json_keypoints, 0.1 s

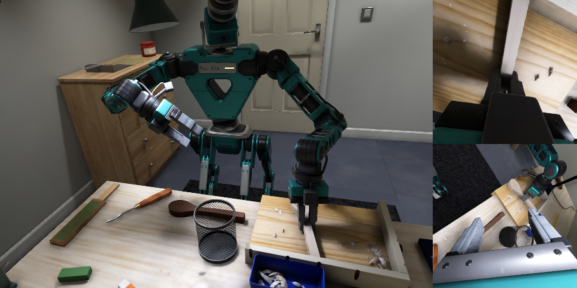R 491 36 257, -17 73 -66, 39 67 63, 82. L 539 372 36, 25 5 -97, 20 -98 0, 19. Camera 1149 351 608, -83 -30 -47, -30 95 -8
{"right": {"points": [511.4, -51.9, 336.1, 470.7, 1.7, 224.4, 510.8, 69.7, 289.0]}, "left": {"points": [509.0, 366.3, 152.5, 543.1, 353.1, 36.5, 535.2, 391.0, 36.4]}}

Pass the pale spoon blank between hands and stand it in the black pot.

{"right": {"points": [511.9, -54.4, 334.8, 470.5, 1.4, 224.5, 512.3, 67.9, 289.6]}, "left": {"points": [508.1, 365.8, 160.6, 540.2, 360.4, 44.6, 535.8, 380.3, 44.3]}}
